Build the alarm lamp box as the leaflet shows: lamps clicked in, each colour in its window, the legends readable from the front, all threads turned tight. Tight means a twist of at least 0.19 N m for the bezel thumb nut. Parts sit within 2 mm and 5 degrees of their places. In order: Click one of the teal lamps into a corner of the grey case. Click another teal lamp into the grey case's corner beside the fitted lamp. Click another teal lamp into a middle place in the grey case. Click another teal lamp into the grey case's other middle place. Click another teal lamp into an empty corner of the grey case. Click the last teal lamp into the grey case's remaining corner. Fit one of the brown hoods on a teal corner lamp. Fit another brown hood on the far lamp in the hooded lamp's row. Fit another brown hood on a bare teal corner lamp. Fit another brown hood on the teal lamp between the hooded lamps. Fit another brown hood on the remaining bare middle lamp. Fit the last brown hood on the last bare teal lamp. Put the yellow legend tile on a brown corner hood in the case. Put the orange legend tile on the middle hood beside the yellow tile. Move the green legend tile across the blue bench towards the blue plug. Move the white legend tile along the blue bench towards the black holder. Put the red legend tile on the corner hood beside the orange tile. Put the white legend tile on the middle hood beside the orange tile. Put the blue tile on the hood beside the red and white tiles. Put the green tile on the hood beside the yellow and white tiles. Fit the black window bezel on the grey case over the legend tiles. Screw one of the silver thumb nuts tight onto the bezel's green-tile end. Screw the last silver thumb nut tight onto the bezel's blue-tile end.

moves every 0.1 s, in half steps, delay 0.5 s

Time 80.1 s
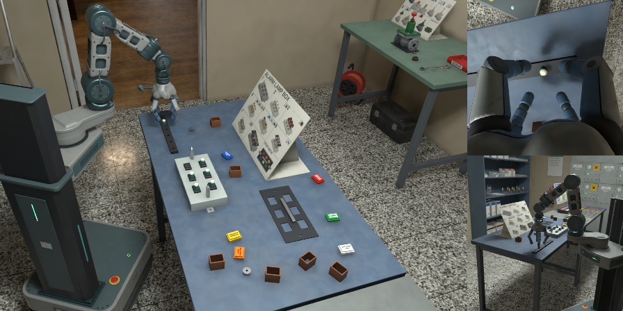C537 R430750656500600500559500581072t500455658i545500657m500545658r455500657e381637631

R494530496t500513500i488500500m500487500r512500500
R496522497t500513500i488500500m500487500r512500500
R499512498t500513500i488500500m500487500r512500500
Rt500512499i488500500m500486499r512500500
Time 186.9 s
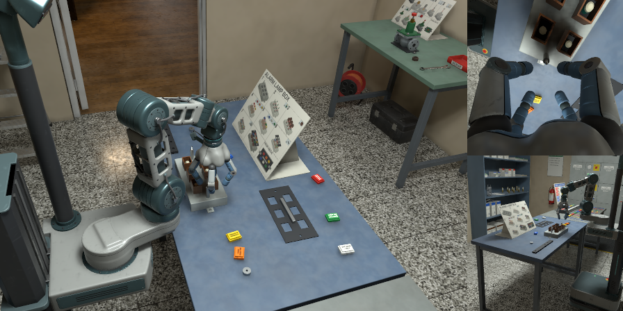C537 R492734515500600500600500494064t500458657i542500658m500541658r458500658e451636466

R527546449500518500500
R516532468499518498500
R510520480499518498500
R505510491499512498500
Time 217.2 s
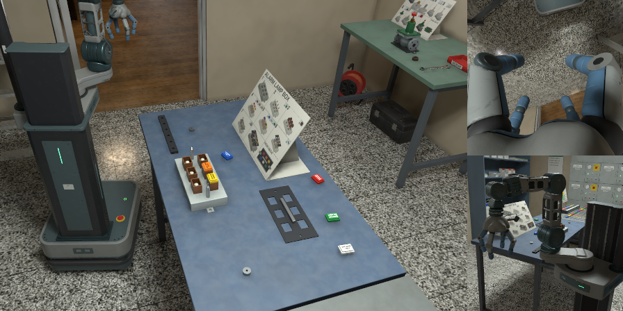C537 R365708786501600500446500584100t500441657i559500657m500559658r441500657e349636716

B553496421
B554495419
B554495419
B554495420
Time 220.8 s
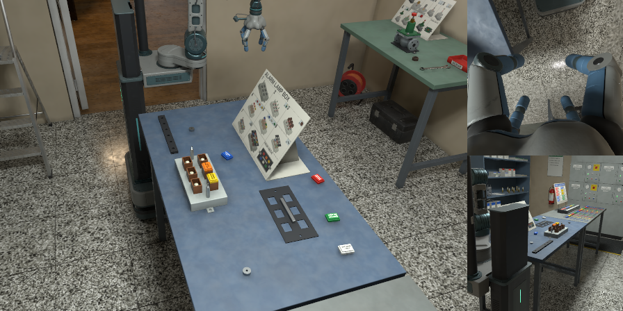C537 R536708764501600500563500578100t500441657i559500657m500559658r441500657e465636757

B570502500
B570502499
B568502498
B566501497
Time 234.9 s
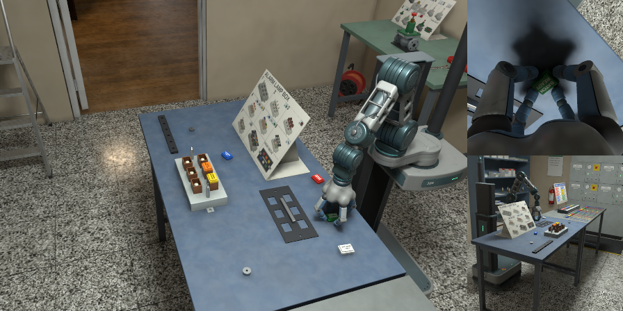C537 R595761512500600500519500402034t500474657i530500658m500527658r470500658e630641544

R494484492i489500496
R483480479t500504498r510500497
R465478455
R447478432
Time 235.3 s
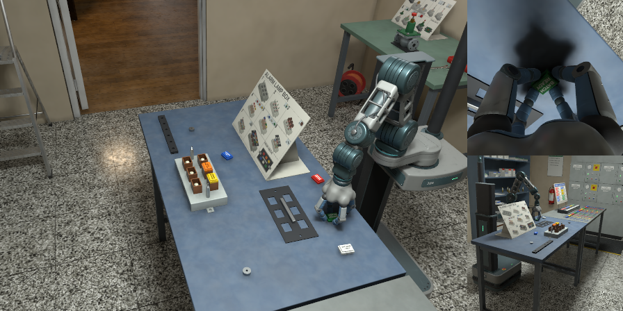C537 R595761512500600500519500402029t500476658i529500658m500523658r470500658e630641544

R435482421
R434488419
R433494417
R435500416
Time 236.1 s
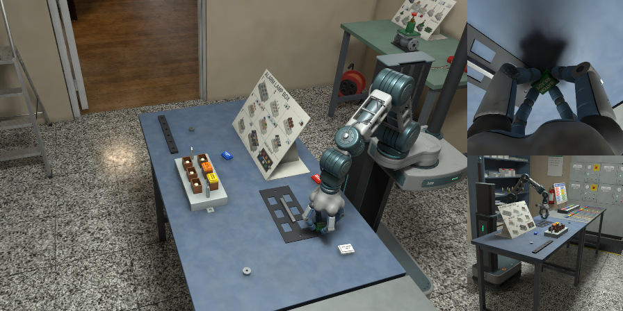C537 R578754490501600501519500402028t500476657i529500658m500523657r471500658e621649531

R461518452
R476516474
R490512489m500494498
R496510495
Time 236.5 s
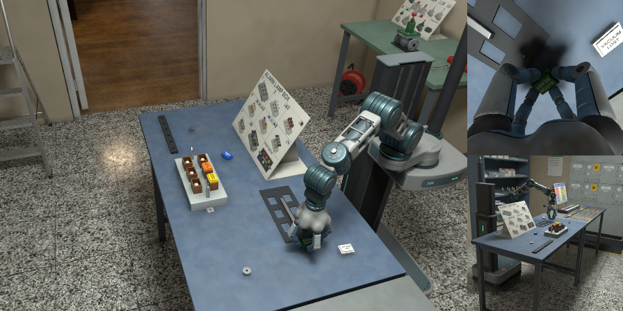C537 R564756473501600501519501402028t500476657i529500658m500523657r471500658e613664518

R499506498
hold
hold
hold
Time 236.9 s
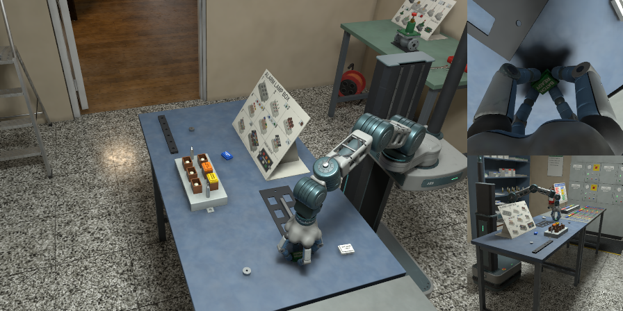C537 R559760466501600501519501402028t500476657i529500658m500523657r471500658e609675513

hold
Rt500502499i495500498m500497499r505500498
R500498500t500499500i501500500m500500499r501500500
Rt500498500i502500500m500502500r498500500
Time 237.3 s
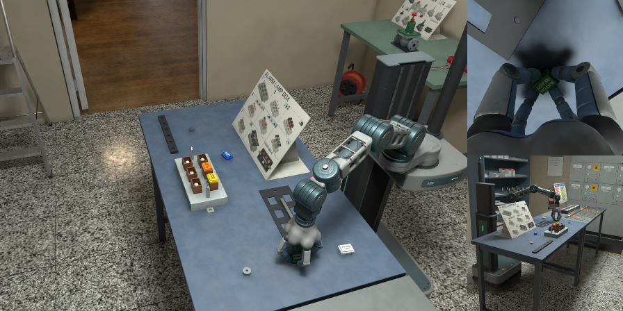C537 R559761466500600500519500402028t500476657i529500658m500523658r471500658e609675513

R500496500t500496500i504500500m500504500r496500500
R503478501t500489500i509500499m500513500r490500499
R511460504t500478500i520500499m500523500r479500499
R543452510t500470500i528500499m500531500r471500499
R578456518i521500500r479500500e548416530
R601466524500498500500t500487500r489500500e558414536
R607480528e561426535
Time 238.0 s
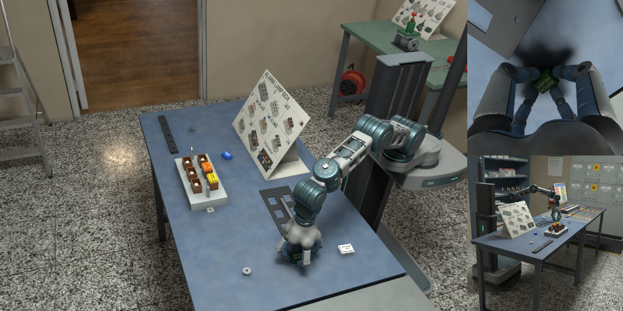C537 R559759466500600500519500402038t500471657i534500658m500528658r466500658e610674513

R608496525502498499500e560440528
R606508522502496499500t500499500
R587514520
R566518517501498497500
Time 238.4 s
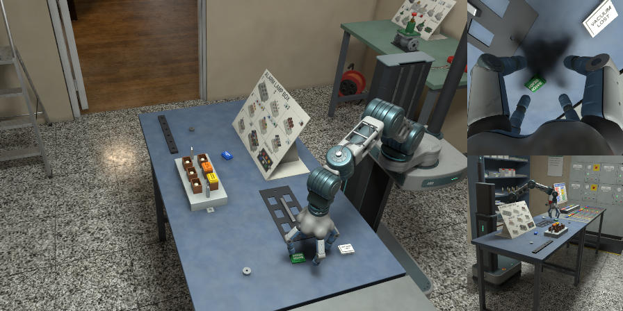C537 R572750470499600500519500402096t500442657i558500658m500557658r441500658e619658519

R543516510501498497500
R525510506
R511504504
hold
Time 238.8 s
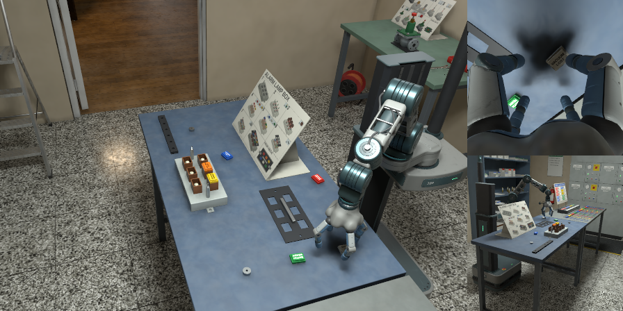C537 R593751475499600500521500402099t500441658i559500658m500559658r441500658e630648524

R500500500
hold
hold
R497514499500498500500t500512500i489500500m500488500r512500500
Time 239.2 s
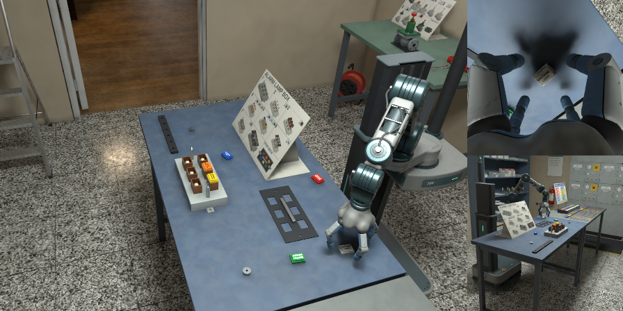C537 R600754477500600500522500402099t500441658i559500658m500559658r441500658e633646525

R497526499
R497534499500498500500t500512500i488500500m500488500r512500500
R498530501t500512500i487500500m500488500r513500500
R499522503t500512500i487500500m500487500r513500500
R498512501t500513500i486500500m500487500r513500500
R500504500t500513500i486500500m500487500r513500500
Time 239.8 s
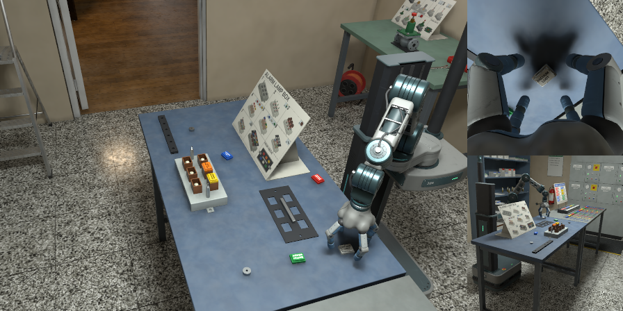C537 R599755477500600500523500403089t500446658i555500658m500554658r445500658e632647524

Rt500513500i486500500m500487500r513500500
Rt500512499i486500499m500487499r513500499
Rt500502499i495500498m500496498r505500498
Rt500501498i492500496m500496497r508500496
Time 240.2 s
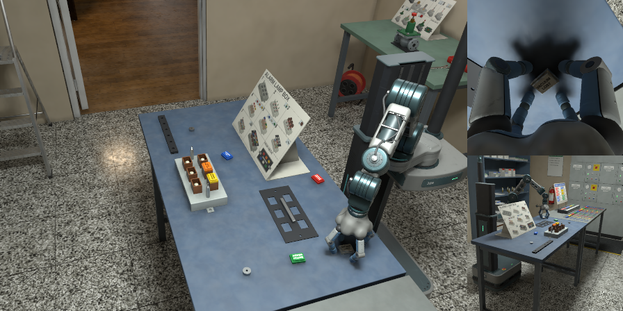C537 R599761477500600500523500403059t500461658i540500658m500539658r461500658e630649522

hold
R500498500m500497498
R498490501
R494478505500498500500
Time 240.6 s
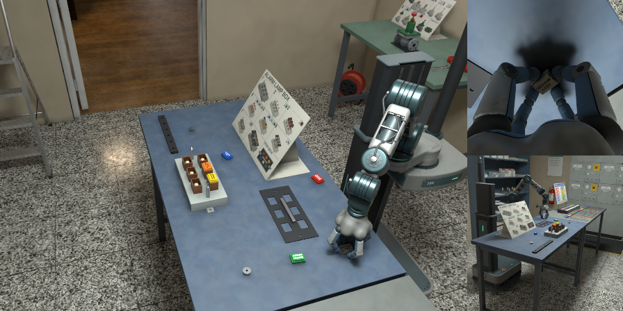C537 R599761477500600500523500403030t500476658i530500659m500525658r471500659e630649522

R485464514
R465446528500496500500
R447434541500494500500
R435432549500494500500
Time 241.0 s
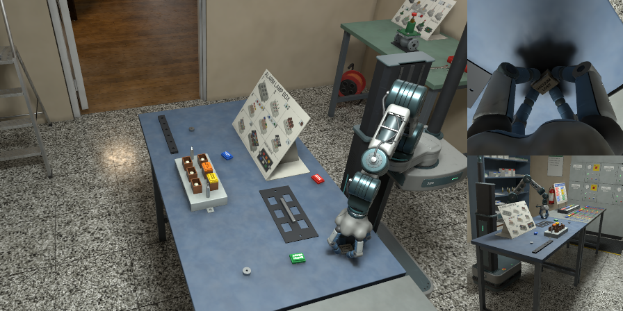C537 R599761477500600500523500403030t500475656i530500658m500524656r471500658e631649522

R430438554500494500500
R428444557
R425450561502494499500
R421458563502494499500
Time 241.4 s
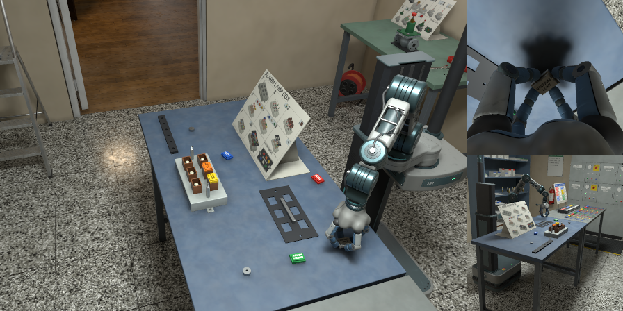C537 R594752481500600500526500403030t500475656i530500658m500524655r471500658e630646529

R418466564500494500500
R416474565500496500500
R416478565500496500500m500499500
R416484565500494500500
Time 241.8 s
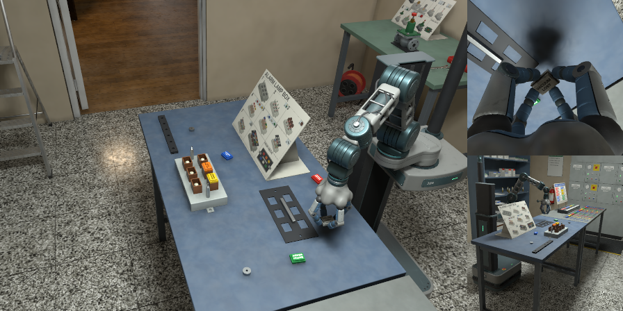C537 R579739492500600500529500404030t500475656i530500658m500524655r471500658e626644538

R414490566501494502500
R415494568501494502500m500498499
R418496564501494502500
R432498553500494500500
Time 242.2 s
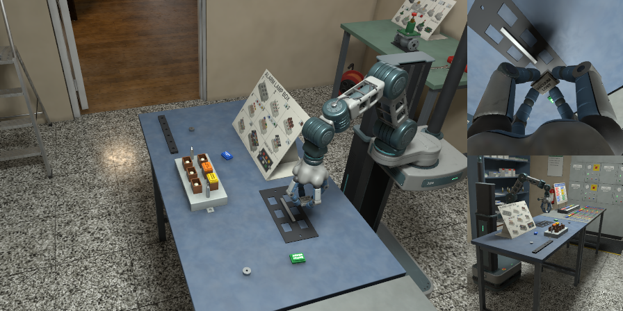C537 R561732506500600500533500406030t500475656i530500658m500524655r471500658e617647544

R450500540500496500500
R475500521i492500497
R492500506
hold
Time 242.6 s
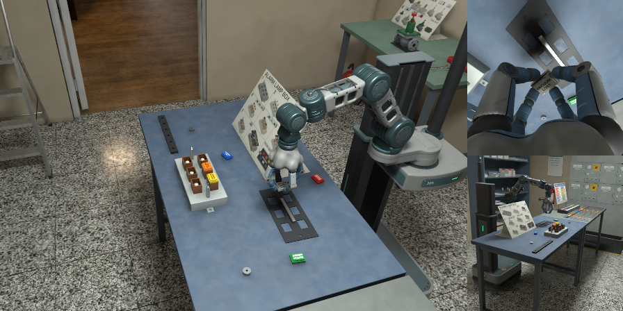C537 R543730520501600500538500407030t500475656i530500658m500524656r471500658e606653549

hold
hold
hold
B496500500
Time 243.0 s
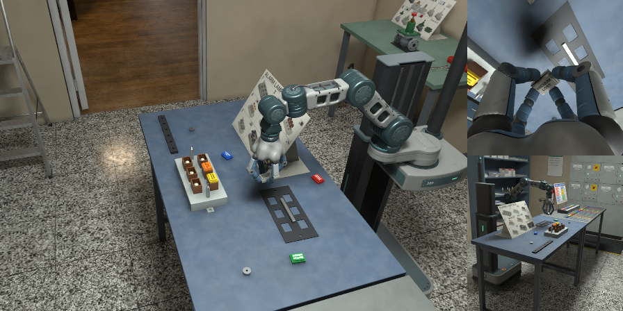C537 R534730527501600500540500408030t500475656i529500658m500524656r471500658e601657551

B490500501
B483500501
B476500502
B469500502
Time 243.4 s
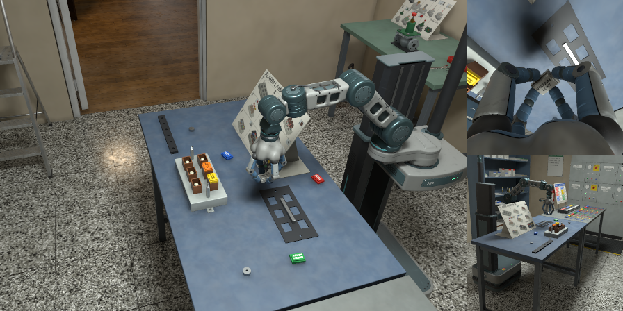C537 R534730526500600500540500408030t500475656i529500658m500524656r471500658e601657551

B462500503
B456500503
B451500504
B446500504
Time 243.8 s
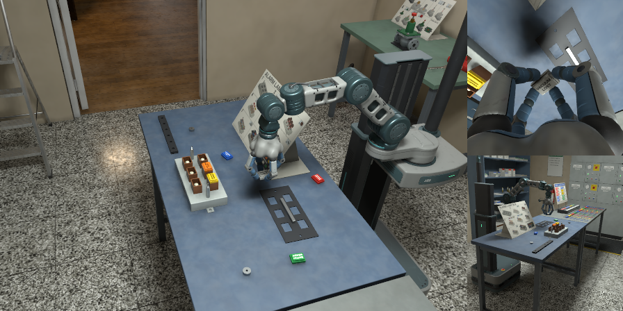C537 R532730533500600500540500408030t500475656i529500658m500524656r471500658e599657558

B442500505
B438500505
B434500505
B432499505
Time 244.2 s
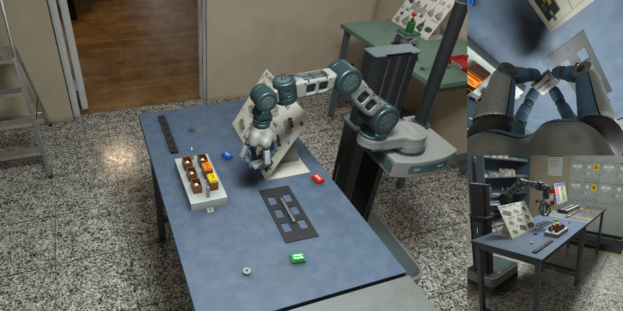C537 R527730550500600500541500409030t500475656i529500658m500524656r471500658e594657575

B431499505
B430500504
B429500503
R499500503 B430500505
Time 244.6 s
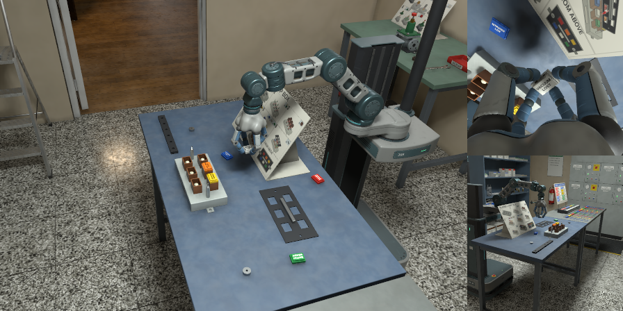C537 R519730574500600500542500409030t500475656i529500658m500524656r471500658e585657600

B432499505
B434499505
B436500504
B440500502
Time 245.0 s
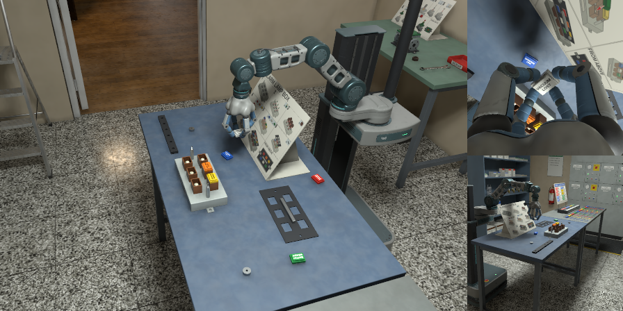C537 R509730601500600500543500410030t500475656i529500658m500524656r471500658e576657628

B444500504
B448500504
B454500504
B460500503
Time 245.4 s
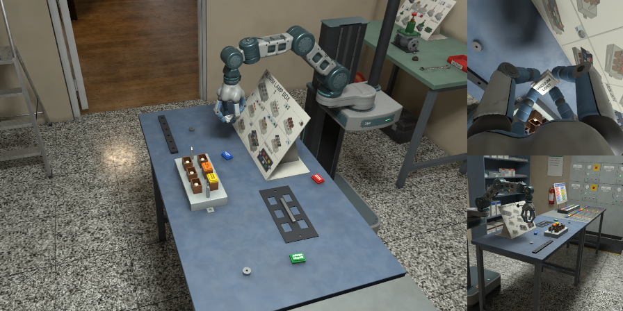C537 R500730627500600500545500411030t500475656i529500658m500524656r471500658e566657655

B466500502
B472500502
B479500502
B487500501
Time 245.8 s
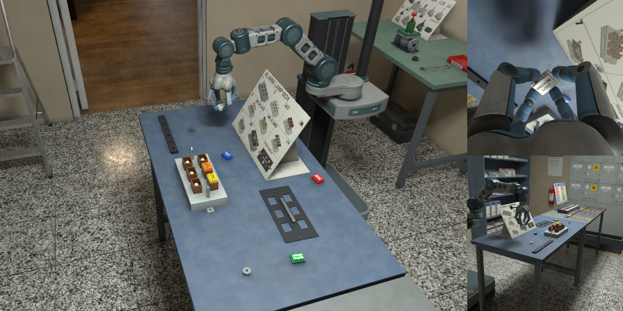C537 R492730647500600500546500411030t500475656i529500658m500524656r471500658e558657676

B494500500
hold
Rr508500497
hold
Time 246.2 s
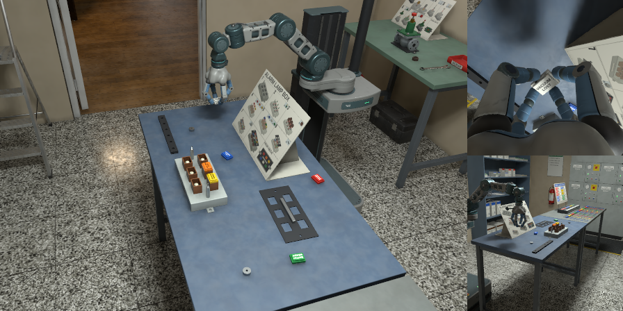C537 R488730658500600500546500411030t500475656i529500658m500524656r471500658e553657687

hold
R489500519
R476502538
R461514561
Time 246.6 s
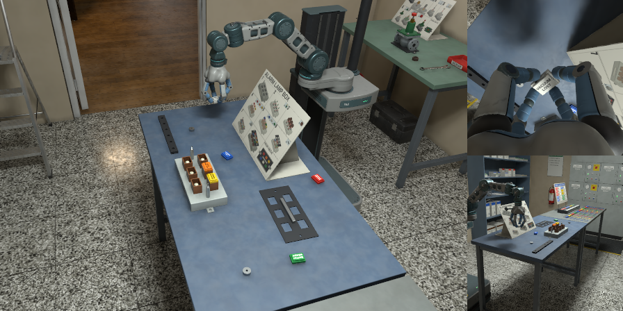C537 R488730659500600500546500411030t500475656i529500658m500524656r471500658e553657689

R452528570m500499500
R454546569
R459562562
R466576554
R473584544m500498499
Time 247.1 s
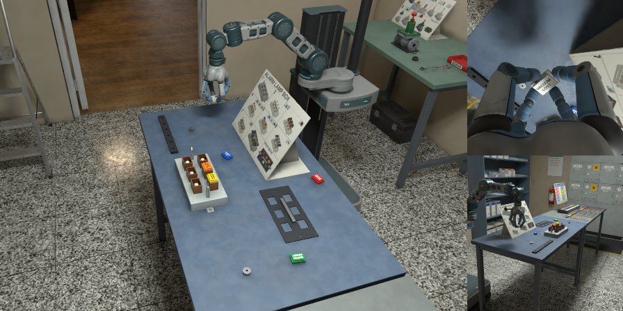C537 R484730664500600500546500411030t500475656i529500658m500524656r471500658e550659692

R478580533
R484568526
R490550516
R495534507
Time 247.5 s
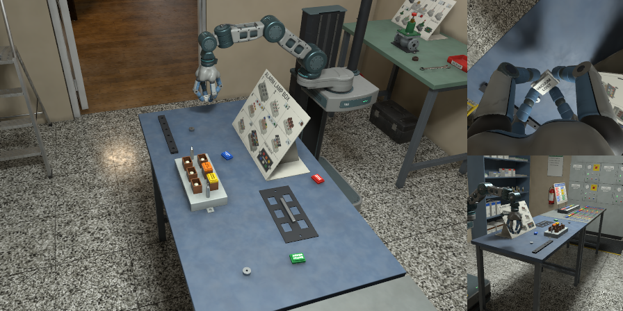C537 R475741678501600500546500411030t500475656i529500658m500525656r471500658e542666698

R498520501
R500512500
hold
hold
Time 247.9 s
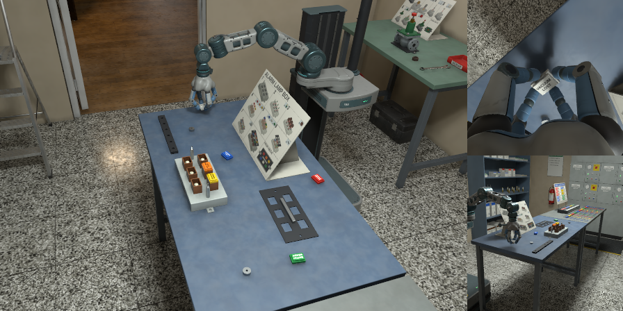C537 R471757685501600500546500411030t500475656i529500658m500524656r471500658e538673700

hold
Ri494500498m500499500r506500498
R500498500i498500499r502500499
R500496500t500499500i501500500m500501500r499500500
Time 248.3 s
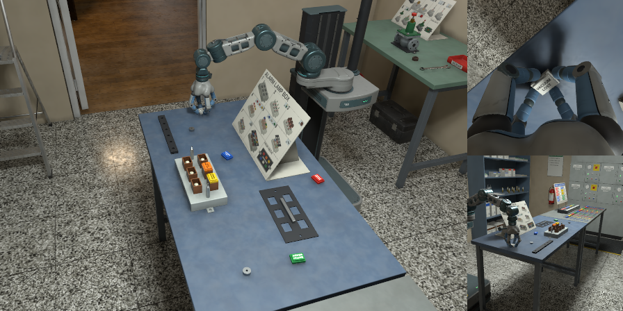C537 R470761686501600500546500411030t500475656i529500658m500524656r471500658e537674700

R500494500t500496500i503500500m500503500r497500500
R500478500t500494500i505500500m500505500r495500500
R504456503t500490501i508500500m500510501r492500500
R520430513i506500500m500510501r494500500
R536412525t500494501i503500500
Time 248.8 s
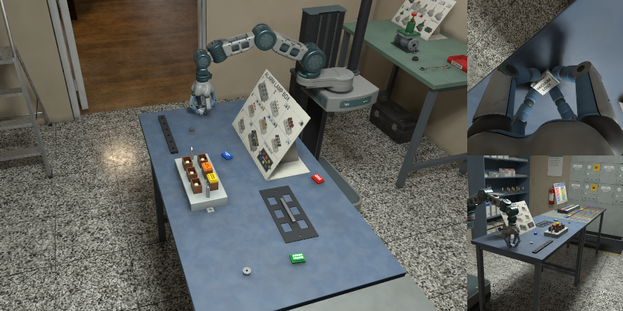C537 R470761686500600500546500411030t500475656i530500658m500525656r470500658e537674700

R544404527500500500500
R550404525
R553404519t500499500e556438524
R558404514m500501500
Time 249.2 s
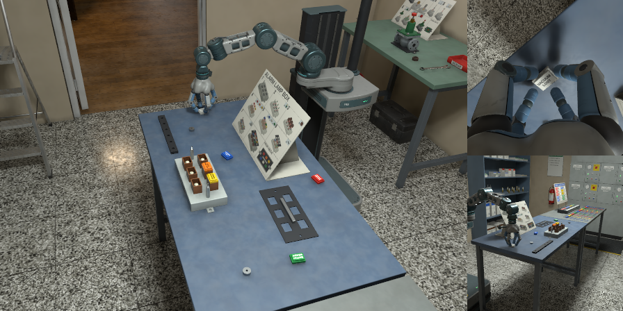C537 R471755686500600500546500411045t500467657i536500658m500531657r464500658e540669701

R562408508
R564412500
R568414494
R573416489
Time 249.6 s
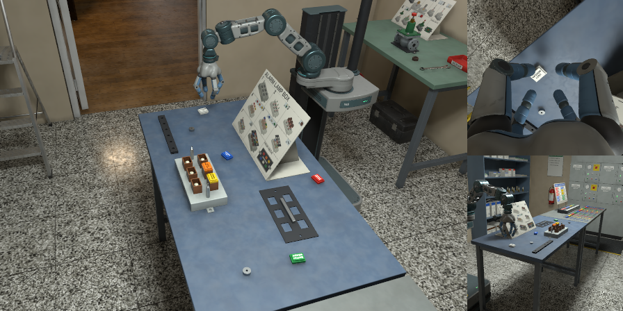C537 R480735691499600500546500411054t500463657i538500658m500537657r462500658e552653706

R575420481
R578424473501498497500
R580430468
R582434463
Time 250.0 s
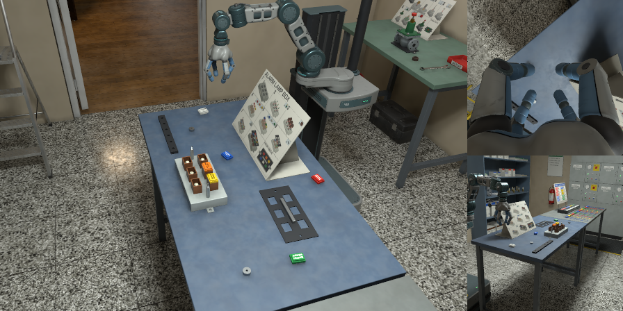C537 R493715692499600500546501411056t500463657i538500658m500537657r462500658e566643708

R583440455
R583446451
R583450446
R583456442
